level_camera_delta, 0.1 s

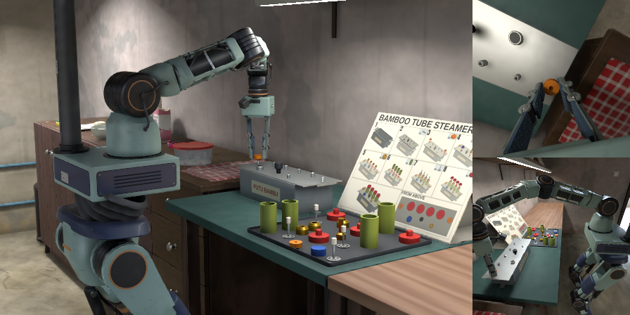R 67 375 2229, 0 100 0, -94 0 34, 30. Base. Camera 1283, 0 17 98, 100 1 0

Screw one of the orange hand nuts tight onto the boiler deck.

R500505500500500500495 B500500500
